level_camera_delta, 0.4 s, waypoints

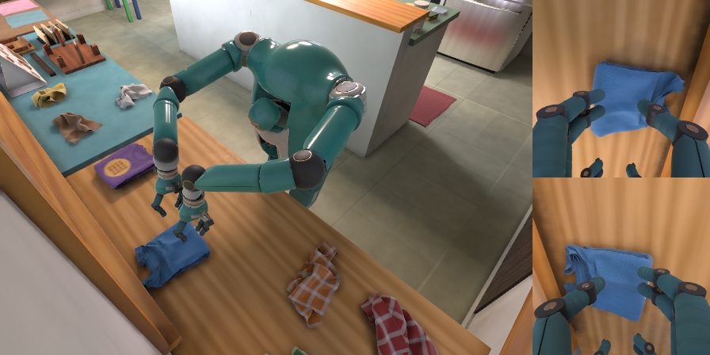R -321 860 632, -12 98 -18, 71 21 68, 39, tips 0 -29 146, 12 28 147, -12 27 147. L -235 859 535, -18 98 -13, -71 -22 -67, 39, tips 0 29 146, 12 -28 147, -12 -28 147. Base. Camera 1761, 0 74 67, 100 0 0

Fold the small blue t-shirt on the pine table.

R529495528505500494505t500498500i500503500m500503500 L530495527506500494505t500503500i500497500m500497500
